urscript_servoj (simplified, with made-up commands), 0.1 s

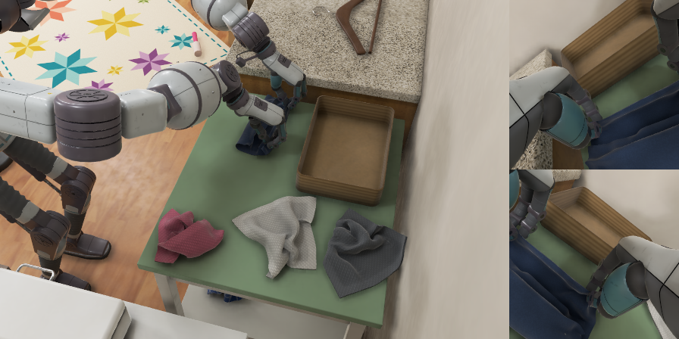R joints 127 13 -116 92 -128 61 -86, 804 126 45, 5 0 -100, 100 5 5, 0, tips 22 54 151, 30 70 154, 6 66 152. L joints 97 57 -77 99 50 -55 45, 827 304 40, 5 0 -100, -100 9 -5, 0, tips 22 -53 151, 30 -70 154, 5 -65 153. Torso joints 401. Camera 1004 -855 1079, -16 63 -76, 97 23 -1
right: servoj([2.2098, 0.2233, -2.0229, 1.6117, -2.2427, 1.0681, -1.4930])
right: rq_move(255)
right: set_thumb([0.022, 0.054, 0.151])
right: set_index([0.030, 0.070, 0.154])
right: set_middle([0.006, 0.066, 0.152])
left: servoj([1.6950, 1.0026, -1.3422, 1.7290, 0.8693, -0.9575, 0.7941])
left: rq_move(255)
left: set_thumb([0.022, -0.053, 0.151])
left: set_index([0.030, -0.070, 0.154])
left: set_middle([0.005, -0.065, 0.153])
set_torso([0.401])

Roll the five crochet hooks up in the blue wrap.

right: servoj([2.2224, 0.2297, -2.0229, 1.6451, -2.2628, 1.0890, -1.4698])
right: set_thumb([0.025, 0.073, 0.142])
right: set_index([0.029, 0.052, 0.147])
right: set_middle([0.006, 0.061, 0.150])
left: servoj([1.6873, 1.0224, -1.3325, 1.7646, 0.8399, -0.9505, 0.8198])
left: set_thumb([0.025, -0.074, 0.142])
left: set_index([0.029, -0.052, 0.147])
left: set_middle([0.006, -0.060, 0.150])
